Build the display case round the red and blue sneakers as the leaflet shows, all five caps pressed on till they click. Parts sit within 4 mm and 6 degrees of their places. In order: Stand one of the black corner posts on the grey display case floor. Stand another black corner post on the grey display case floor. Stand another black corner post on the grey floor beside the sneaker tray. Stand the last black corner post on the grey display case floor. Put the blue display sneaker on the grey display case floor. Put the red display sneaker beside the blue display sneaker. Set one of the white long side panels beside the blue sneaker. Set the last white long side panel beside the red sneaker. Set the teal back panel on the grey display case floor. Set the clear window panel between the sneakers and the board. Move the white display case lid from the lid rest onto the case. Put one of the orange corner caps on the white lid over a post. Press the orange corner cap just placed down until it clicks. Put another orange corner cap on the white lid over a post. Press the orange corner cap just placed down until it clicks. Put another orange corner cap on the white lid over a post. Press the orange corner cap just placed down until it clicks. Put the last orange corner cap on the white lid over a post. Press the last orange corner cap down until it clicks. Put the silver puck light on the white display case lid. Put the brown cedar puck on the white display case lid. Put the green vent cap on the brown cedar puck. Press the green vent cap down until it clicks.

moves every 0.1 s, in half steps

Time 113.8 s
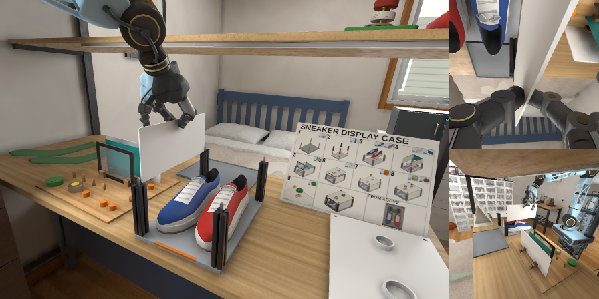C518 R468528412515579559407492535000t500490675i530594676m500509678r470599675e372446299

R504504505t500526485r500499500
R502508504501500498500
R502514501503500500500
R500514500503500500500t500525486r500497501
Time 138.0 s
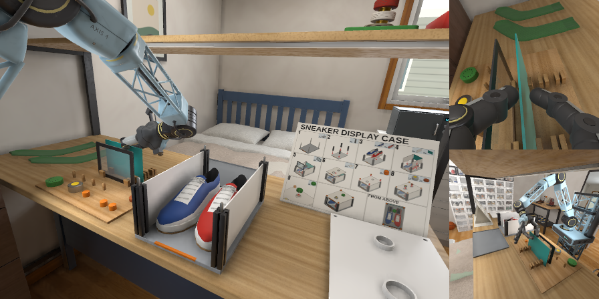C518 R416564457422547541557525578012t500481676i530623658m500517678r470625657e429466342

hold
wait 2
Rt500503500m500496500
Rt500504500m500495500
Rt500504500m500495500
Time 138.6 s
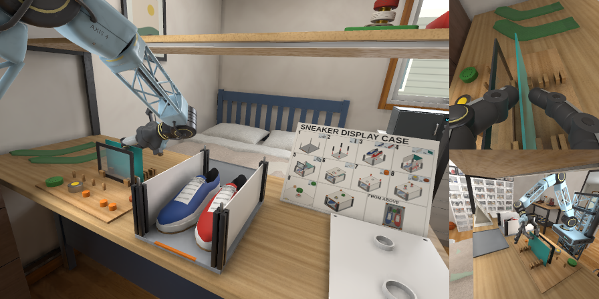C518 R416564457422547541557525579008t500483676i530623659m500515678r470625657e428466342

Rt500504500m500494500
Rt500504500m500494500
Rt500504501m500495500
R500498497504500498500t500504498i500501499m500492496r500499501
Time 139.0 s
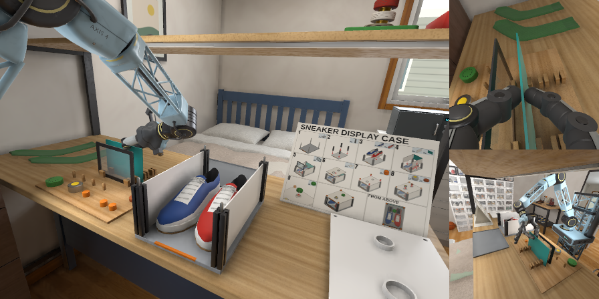C518 R416564457422547541557525579001t500486676i530623659m500510679r470625657e428466342

R498496496511500495500t500515493i500498501m500476487r500495504
R496492495520500489500t500524486i500495504m500462475r500493506
R497488493526500487500t500527484i500492506m500459472r500493506
R496480492530500485500t500527485i500493505r500492506
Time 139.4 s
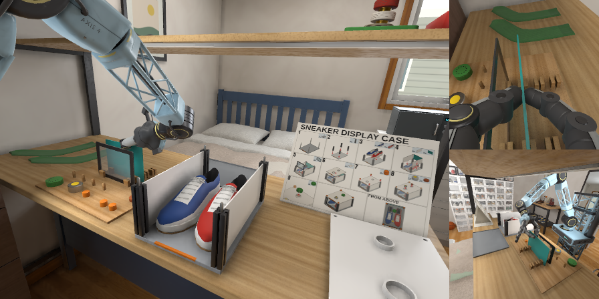C518 R416563456425547546558514580000t500488675i530616664m500508677r470620661e426464338

R496478492529500483500i500496503m500459473r500492506
R503468495521500488500i500499501r500492506
R514452500511498495500r500492505
R542446510504496501500i500501499r500492505
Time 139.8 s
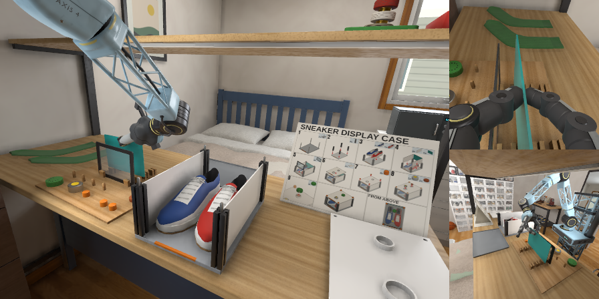C518 R416556455429546554558494581000t500489674i530608670m500508677r470610669e422460332

R572454519502492504500r500493504
R596468526501490506500r500492504
R607474529501490506500i500497502
R608474527502492504500i500495503r500494503
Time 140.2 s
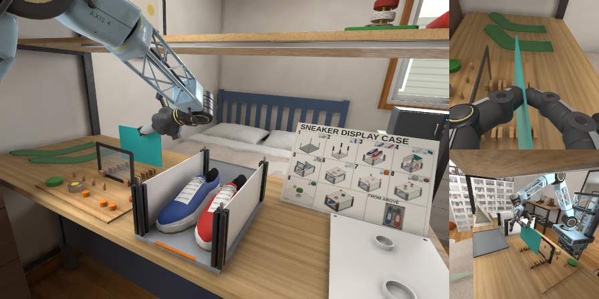C518 R434548459425544550553495585000t500489674i530608670m500508677r470600674e432466337

R609476525504496505500r500494503
R609478523
R610478521502504504500
R608476517502510504500i500498501
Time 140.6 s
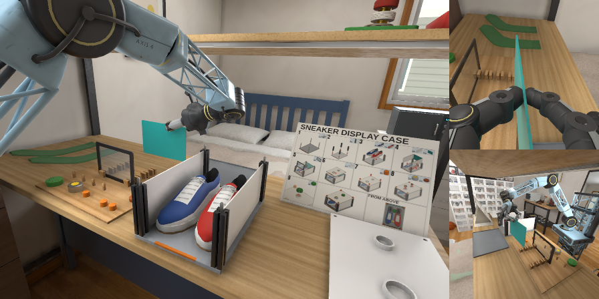C518 R456543464423541549552495585000t500489674i530603673m500508677r470595676e445476342

R608476510502516504500
R608474500502518501500
R607472490501518498500
R604472478501516498500i500498501
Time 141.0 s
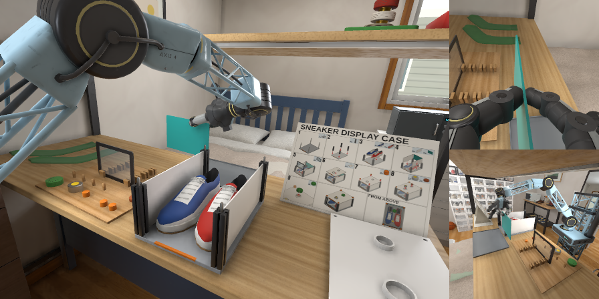C518 R476539465428540556559495580000t500489674i530602674m500508677r470595676e452482342

R602470466500512500500
R599470457498506499500
R598472451500498497500
R594472446500494497500
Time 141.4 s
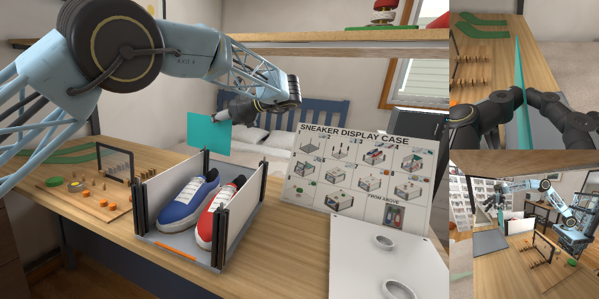C518 R496533457432542560565495576000t500489674i530600674m500508677r470595676e459487339

R593474441498490496500
R587474439498488496500
R580474439498486499500
R563480442498486499500
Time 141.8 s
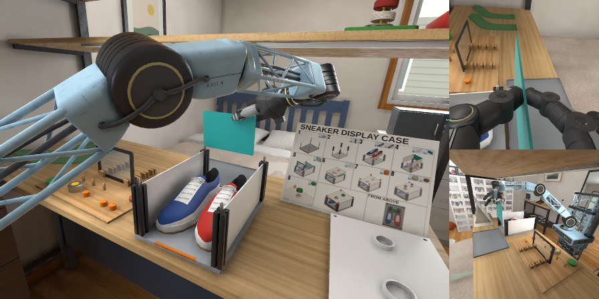C518 R516527443429545554558494581000t500489674i530600674m500508677r470595676e470500340

R540488447498488499500
R515490454500492500500
R498494464
R493498478
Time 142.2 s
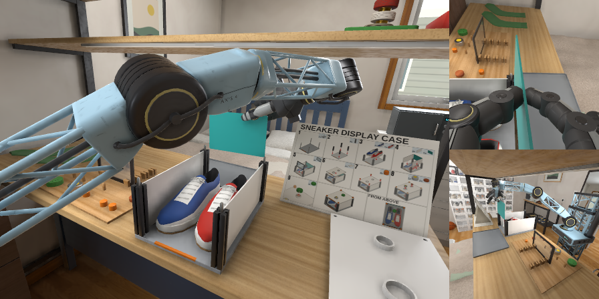C518 R521525433426546550554495584000t500489674i530600674m500508677r470595676e474504339

R492500490e491484496
hold
hold
hold
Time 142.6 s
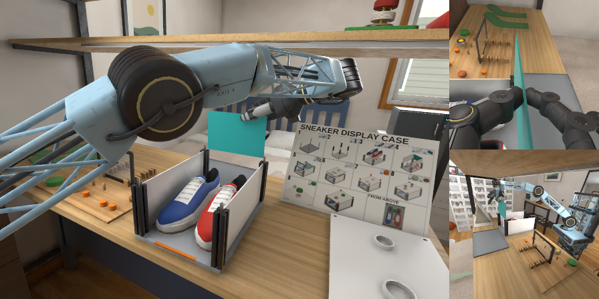C518 R520525432426546550553495584000t500489674i530600674m500508677r470595676e473502338

R502506501503502507500
R502510501504502512500e506508499
R504510501502502511500e504508501
R502504501e500504503
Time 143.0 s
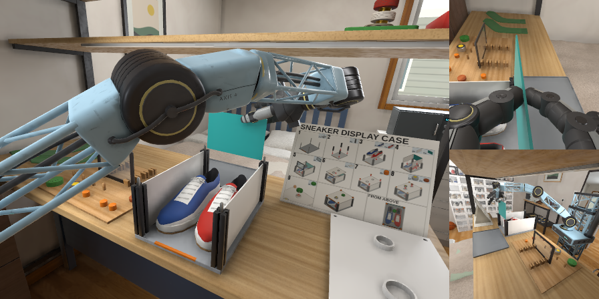C518 R521527432424541551555496584000t500489674i530600674m500508677r470595676e474503338

R498502499
R498508499
R500512500
R500510500
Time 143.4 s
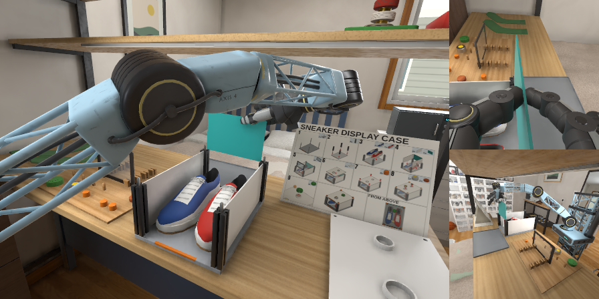C518 R521528432424540551555497584000t500489674i530600674m500508677r470595676e474503338

R504506498e495502507
R504504498e498502506
R500504500500500497500e497498500
R497506500498500496500e497494493
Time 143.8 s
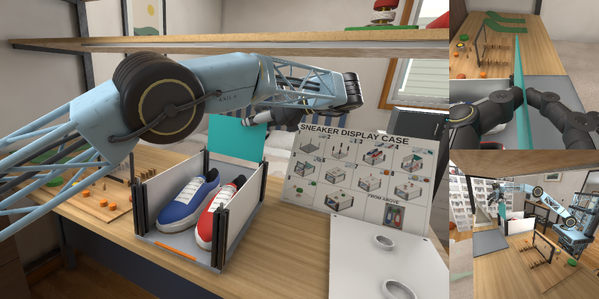C518 R521529432424541551555496584000t500489674i530600674m500508677r470595676e473503339

R494504501498500496500
R493504503498500496500
hold
hold
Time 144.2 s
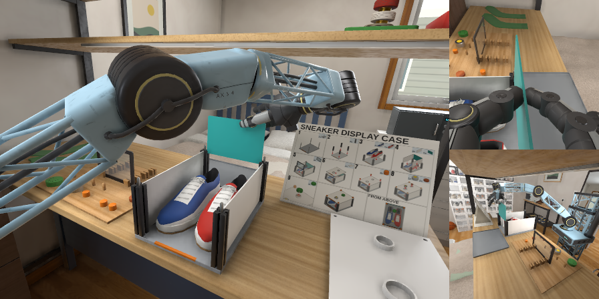C518 R520530433426543551555496584000t500489674i530600674m500508677r470595676e472501338

hold
hold
R500500500
R500514500
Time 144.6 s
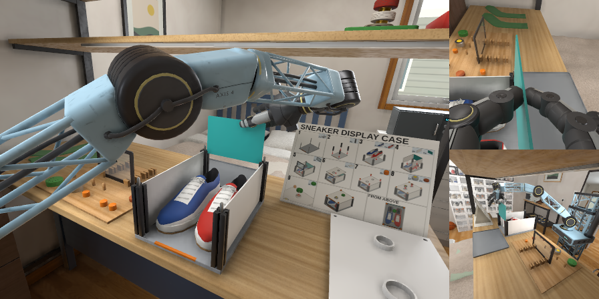C518 R520530433426544551555496584000t500489674i530600674m500508677r470595676e472501338

R500536500
R500562500
R500580500
R500590500e505510506
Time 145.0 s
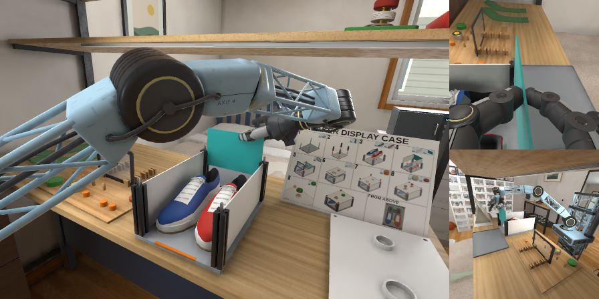C518 R520544433425543551555496584000t500489674i530600674m500508677r470595676e473502338

R500590500e505514511
R499582502500500500500
R500568500
R501550498
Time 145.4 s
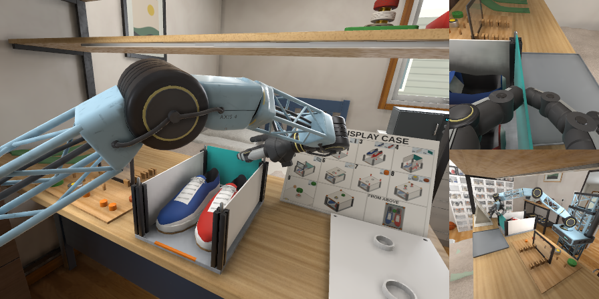C518 R520558433425543551554496584000t500489674i530600674m500508677r470595676e475506339

R500534500
R500518500
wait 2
Rt500520490i500499500m500468481
Rt500507497m500488495
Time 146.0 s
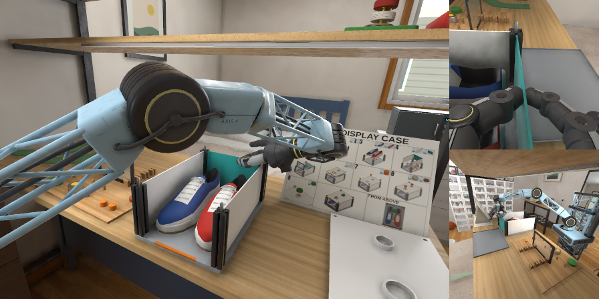C518 R520563433425543551555496584000t500489674i530600675m500508677r470595676e475507340

Rt500499500i500501500m500500501
Ri500501500m500501500
hold
Rt500500499m500500499
Rt500497499m500502499
Rt500493500i500508495m500507499r500510495
Rt500492501i500513492m500509500r500517491
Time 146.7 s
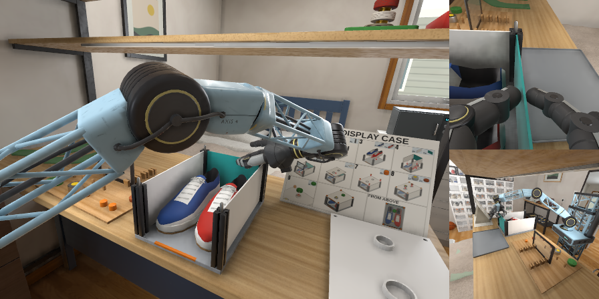C518 R520563433425543551555496584004t500484674i530601674m500512677r470596676e475507340

R500500500t500494501i500514491m500506500r500519489
R500496500t500498501i500513491m500502501r500516489
R500476500t500500501i500509492r500512491
R494454501i500508493r500510492
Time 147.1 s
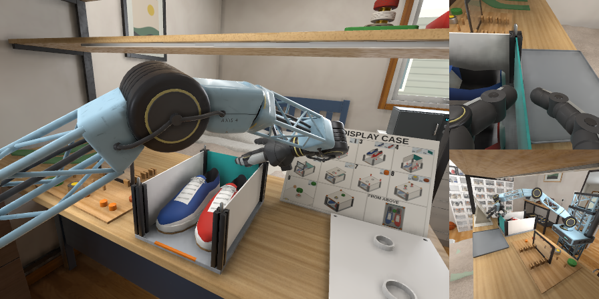C518 R520560433425543551555496584015t500479676i530618663m500518678r470619662e475506339

R472450498499504494500i500507494r500507494
R446460494495508489500
R428466491492510487500r500502498
R421474491490510486500e420398468
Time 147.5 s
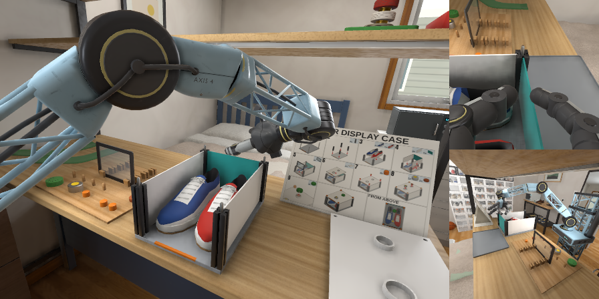C518 R510552432431549553559495581014t500480676i530625657m500517678r470624657e465491336

R417482493490508483500e419406463
R411482491488508482500e412410462
R406484495487510481500e403414464
R400486496487510481500
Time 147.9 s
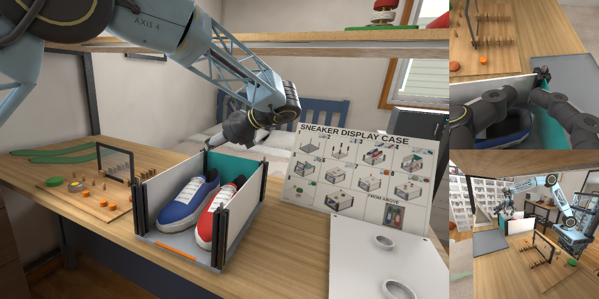C518 R492550431442561553564494577014t500480676i530625657m500517678r470624657e447473328

R395486497486508478500
R391486499484508477500
R386486503483508476500
R381488507481506475500
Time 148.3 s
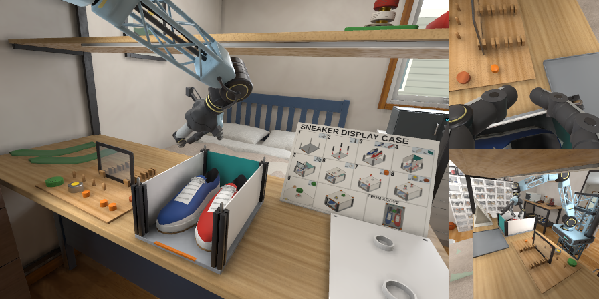C518 R470547431455575549567492574014t500480676i530625657m500517678r470624657e423458323

R379490513480504473500
R378494517478502472500
R379498523478498472500
R380502528479496471500
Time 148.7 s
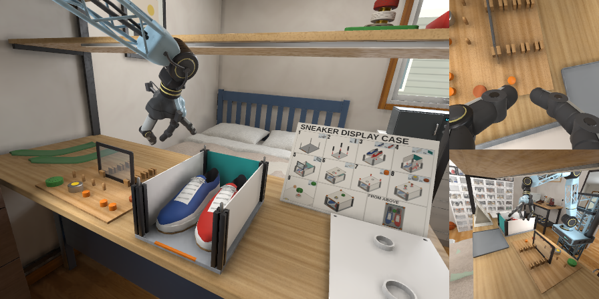C518 R448547434469587539567490574014t500480676i530625657m500517678r470624657e403451320

R382506532479494471500
R383510538479492471500
R385516542479490471500
R386522544482488470500
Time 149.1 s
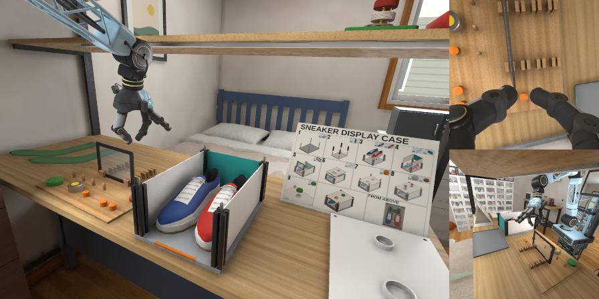C518 R425549442487596525561488579014t500480676i530625657m500517678r470624657e393450321

R393524545483486471500
R399524546485486472500
R419524539486488478500
R439518528491490484500
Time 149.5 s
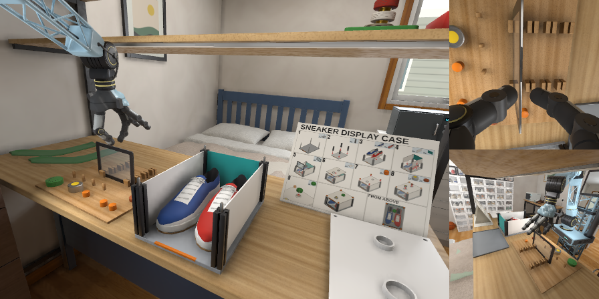C518 R404554451505599512550487586014t500480676i530625657m500517678r470624657e391452331

R468510514496494492500
hold
R500500500500500500500
hold
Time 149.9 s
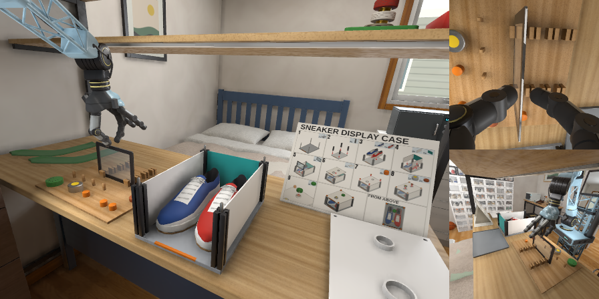C518 R401555453507599511548487587014t500480676i530625657m500517678r470624657e391453334

hold
hold
hold
R501500498
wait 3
R500518500t500501500
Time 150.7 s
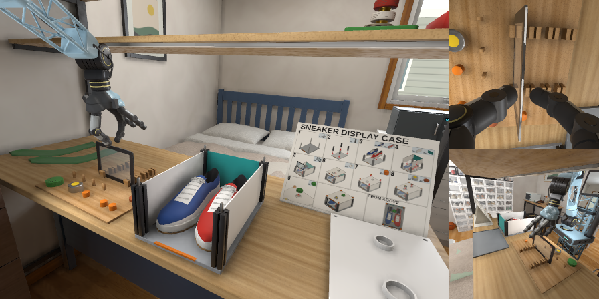C518 R402555453507599511548487587014t500480676i530625657m500517678r470624657e391453334

R500536500
R500540500
R498530499
R498516499
